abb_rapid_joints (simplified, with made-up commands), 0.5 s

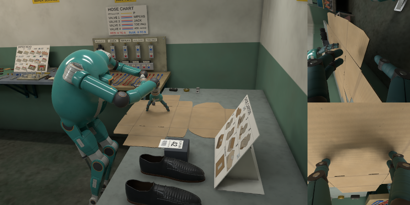R joints 80 27 -59 85 73 -76 -112, 479 74 19, -3 36 -93, -100 -1 2, 126, tips 0 -76 145, 12 75 146, -12 74 147. L joints -8 65 6 114 117 -59 -81, 322 287 23, 19 -81 -56, -14 54 -83, 72, tips 0 45 146, 12 -44 147, -12 -44 146. Torso joints 436. Base. Camera 867 -1546 735, -23 90 -37, 97 23 -6
T_ROB_R: MoveAbsJ [79.6,26.6,-58.8,85.4,73.0,-76.5,-112.2], v10, fine, tool0;
T_ROB_R: g_MoveTo 126.1;
T_ROB_R: Set_thumb [0.0,-75.5,145.4];
T_ROB_R: Set_index [11.5,75.0,146.1];
T_ROB_R: Set_middle [-11.5,74.0,146.7];
T_ROB_L: MoveAbsJ [-7.8,64.9,5.9,113.9,117.2,-59.1,-80.7], v10, fine, tool0;
T_ROB_L: g_MoveTo 71.5;
T_ROB_L: Set_thumb [0.0,45.0,145.7];
T_ROB_L: Set_index [11.5,-43.5,146.9];
T_ROB_L: Set_middle [-11.5,-43.6,146.5];
Set_torso [436.4];
Set_base [0.0,0.0,0.0];

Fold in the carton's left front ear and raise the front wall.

T_ROB_R: MoveAbsJ [79.2,26.4,-59.2,84.9,72.7,-76.1,-112.5], v20, fine, tool0;
T_ROB_R: Set_thumb [0.0,-74.2,146.1];
T_ROB_R: Set_index [11.5,71.0,147.1];
T_ROB_R: Set_middle [-11.5,73.9,146.8];
T_ROB_L: MoveAbsJ [6.9,68.0,-1.8,116.4,119.3,-69.6,-79.4], v150, fine, tool0;
T_ROB_L: g_MoveTo 72.0;
T_ROB_L: Set_thumb [0.0,44.8,145.7];
T_ROB_L: Set_index [11.5,-43.9,147.0];
T_ROB_L: Set_middle [-11.5,-44.0,146.5];
